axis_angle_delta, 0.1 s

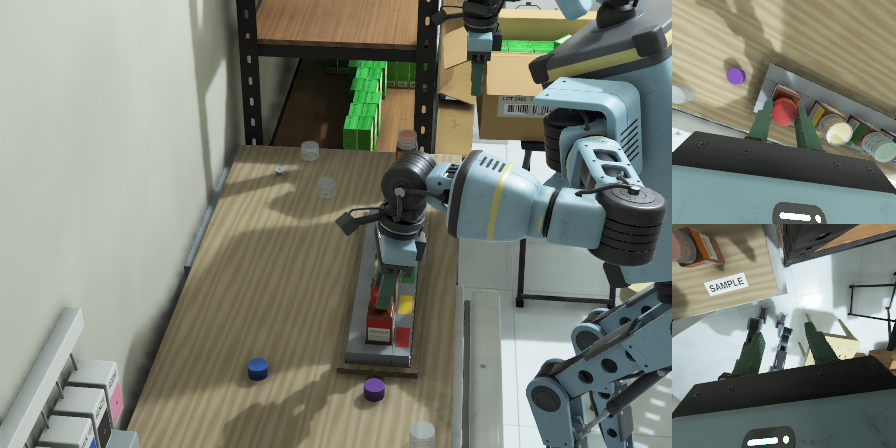R 398 -4 181, 0 0 -100, 50 -86 0, 56. L 189 646 131, 13 12 -98, 64 -77 -1, 31. Base. Camera -514 1706 1102, 50 -67 -55, -80 -59 -1

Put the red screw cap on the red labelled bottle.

right position: 0.0 0.0 -0.1; rotation: -0.95 0.21 0.22 0.1
left position: 0.0 0.0 -0.2; rotation: -0.01 0.02 -1.00 25.1; gripper: 2.5
base: 0.0 0.0 0.0
